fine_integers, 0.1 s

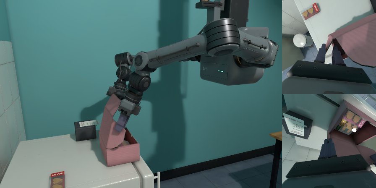R 625 -103 1027, 42 14 -89, -58 80 -15, 2. L 624 134 1029, 40 -9 -91, -53 -84 -15, 24. Camera 782 931 1355, -29 -93 -22, -95 30 -2
62463,-10305,102748,-8695,25334,-65,192,62380,13403,102936,-29069,8911,-6466,2410

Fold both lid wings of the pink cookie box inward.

62483,-10281,102785,-8656,25335,-12,0,62084,13438,103836,-29077,8907,-6460,2392
